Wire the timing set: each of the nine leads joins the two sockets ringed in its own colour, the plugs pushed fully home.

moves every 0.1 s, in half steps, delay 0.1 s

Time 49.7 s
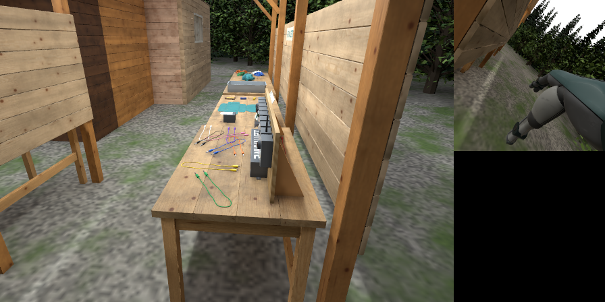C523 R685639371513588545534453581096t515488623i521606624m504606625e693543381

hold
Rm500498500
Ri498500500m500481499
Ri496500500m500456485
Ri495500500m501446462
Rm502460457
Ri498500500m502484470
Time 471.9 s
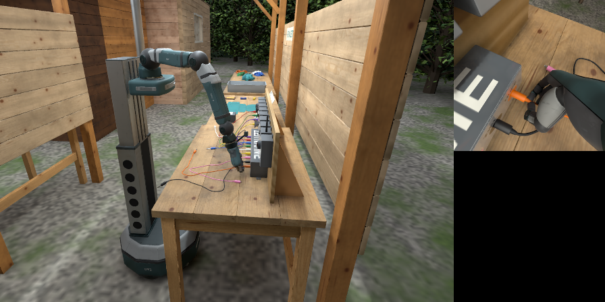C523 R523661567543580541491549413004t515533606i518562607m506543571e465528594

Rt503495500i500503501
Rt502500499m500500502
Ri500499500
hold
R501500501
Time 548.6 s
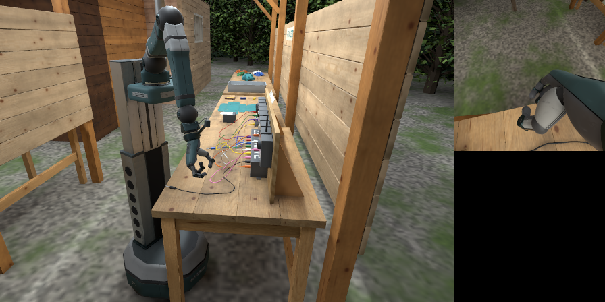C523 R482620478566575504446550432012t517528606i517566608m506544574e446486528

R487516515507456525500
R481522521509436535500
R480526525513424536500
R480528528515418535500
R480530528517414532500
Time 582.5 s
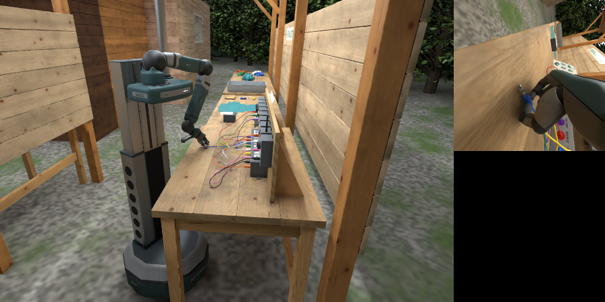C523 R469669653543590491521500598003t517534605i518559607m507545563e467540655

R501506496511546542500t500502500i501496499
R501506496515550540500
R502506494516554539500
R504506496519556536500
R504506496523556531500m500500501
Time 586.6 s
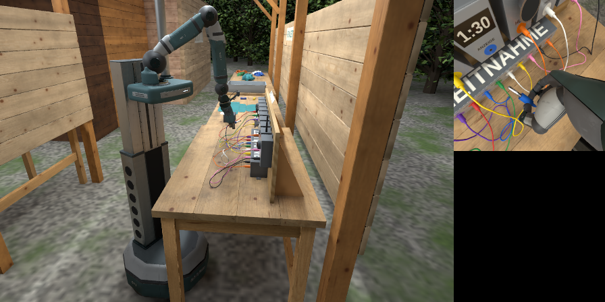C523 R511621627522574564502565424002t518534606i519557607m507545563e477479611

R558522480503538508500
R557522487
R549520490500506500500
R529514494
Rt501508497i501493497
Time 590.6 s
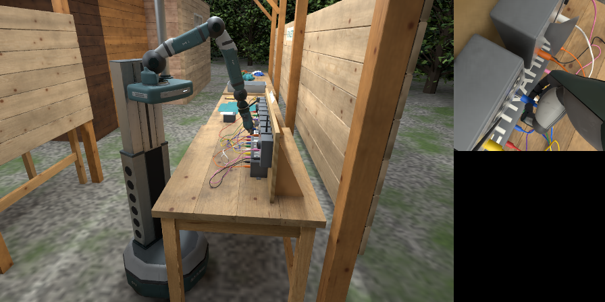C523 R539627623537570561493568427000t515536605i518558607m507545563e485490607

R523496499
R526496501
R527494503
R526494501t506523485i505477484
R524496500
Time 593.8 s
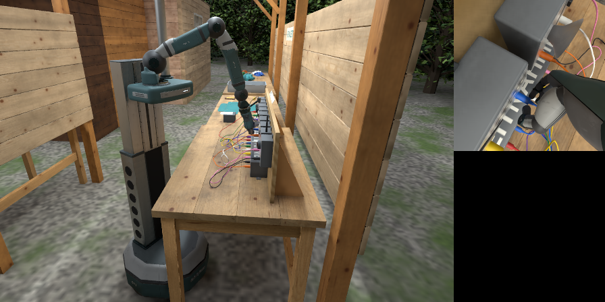C523 R538627623536570561493568427009t517530607i518565608m507544574e485489607

R494500500
hold
Rt500505500i500495500
hold
Ri501495500
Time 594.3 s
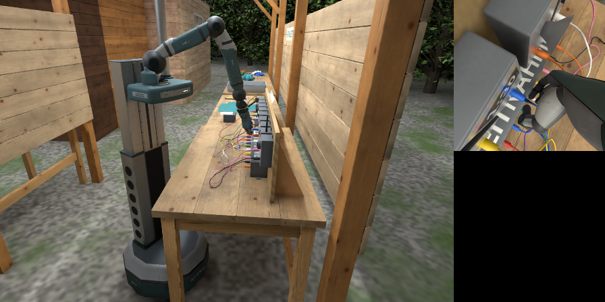C523 R537627623536570561493568427003t517534607i518560608m507544574e485489607

Ri501495500
Ri501495500
R500500500t500501500i500495500
Rt500502500
Rt500503500i500500499
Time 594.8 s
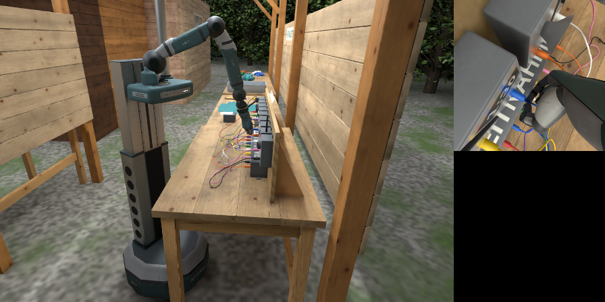C523 R537627623536570561493568427000t517536607i519555609m507544574e485489607

Rt500504499i500501499
Rt500504500
Rt501504498i501495498
Rt502511493i503487493m500500497
Rt503517488i504482488
Ri504482488m500500497
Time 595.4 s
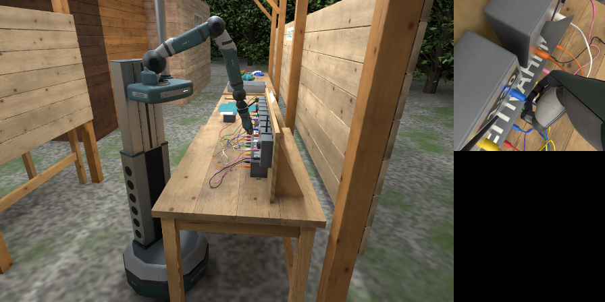C523 R537627623536570561493568427000t518539606i519554607m507544572e485489607

Rt503517488m500500497
R506498500t503518488m500500497
R511498499i504482488m500500497
R520496499t503519487i504481487m500500497
R527494500t504521484i505479484m500500497
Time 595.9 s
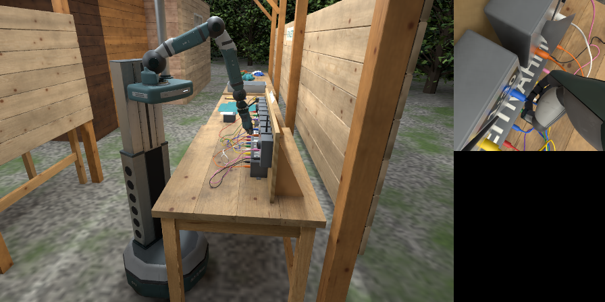C523 R537627623536570561493567427000t517540606i519554607m507544567e485490607

R531494501t504522483i505478483m500500497
R531494501m500500497
R531494501t506522484m500501498
hold
hold
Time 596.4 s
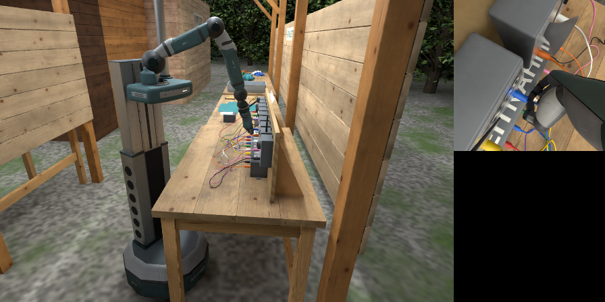C523 R538627623536571561492567427000t514541605i519555607m507545563e485490607

R523496501t506520486i505478484m500500499
R514498502t506517489i504481487
R506498502t506515491i504483489
R499500501t505514492i503484490
Rt504509494i502490493m500500503
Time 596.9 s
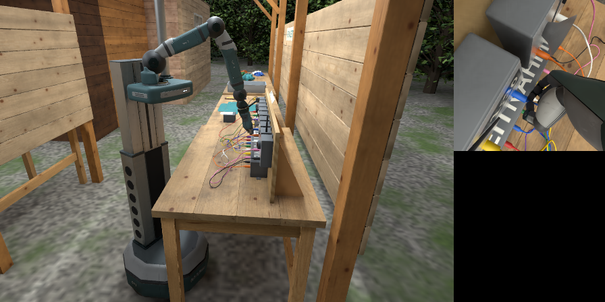C523 R537627623537570561492568427000t515540605i519554608m507545562e485490607

Rt503498499i500501498m500499506
Rt502491502i498509499m500497509
R503498500500498500500t502490501i497511500m499499509
Rt501491502i498509501
Rt500496500i499503501m500501502
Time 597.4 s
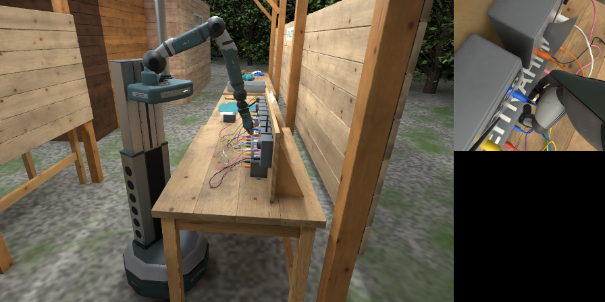C523 R538627623536570561493568427009t518530606i518565607m506543574e485489607

Rt500499500m500501501
Rt500501500i500499500
hold
hold
R483492495
R465484491t500498500i500501500
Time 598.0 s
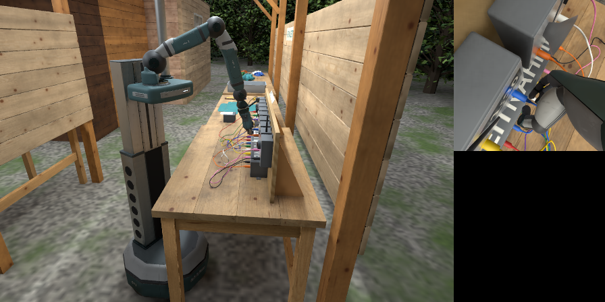C523 R537626623536570561493567427010t518529607i517565608m506544574e484489607

R451478492
R443474495500498500500t499494500i499506500
R435466501500496500500t498489501i499511500
R427458507500496500500
R424450510500494500500t499494500
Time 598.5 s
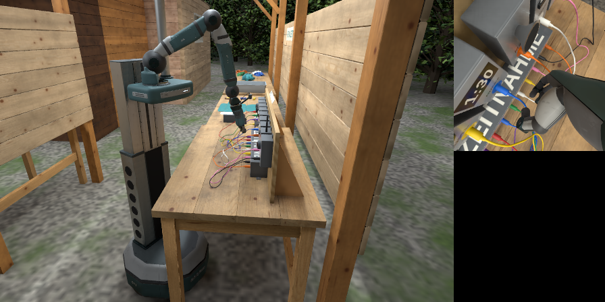C523 R523620622535570562495568426023t516521607i517574608m506544575e478478607

R425446509500494500500
R427446507500494500500t500499499
R431450508500494500500
R442458508499494501500
R456468507499494501500
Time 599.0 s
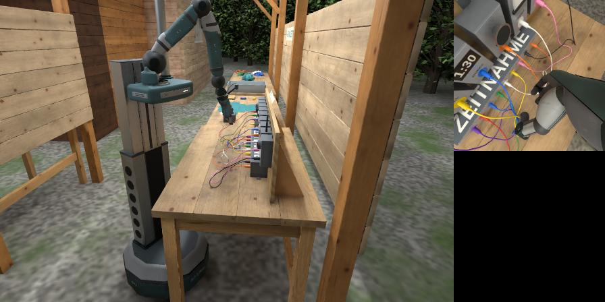C523 R505607623533570564499568426028t516517607i516577608m506544575e464464607

R476482506
R490494505
hold
R499500501500500500500
R500500500
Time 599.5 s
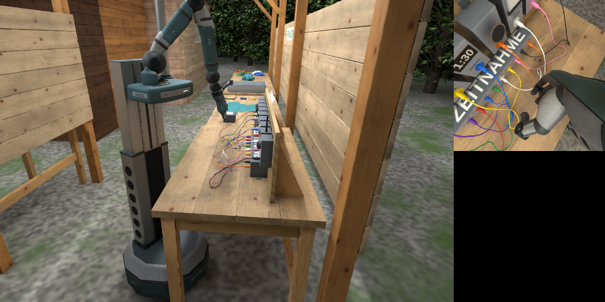C523 R500603624531570564500568426028t516517607i516577608m506544575e461462607

hold
hold
hold
hold
hold
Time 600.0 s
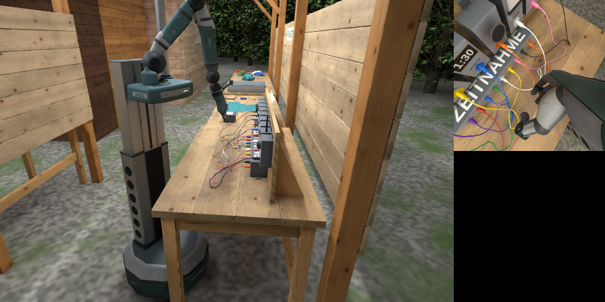C523 R500603624531570564500568426028t516517607i516577608m506544575e461462607

hold
hold
hold
hold
hold
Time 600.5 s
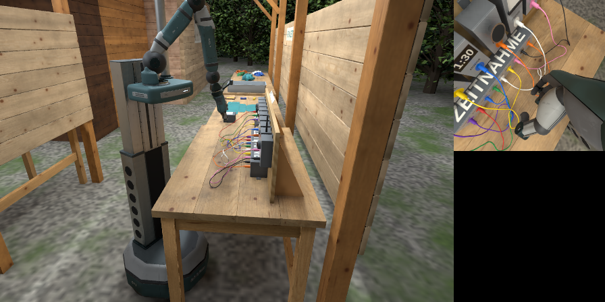C523 R500603624531570564500568426028t516517607i516577608m506544575e461462607

done
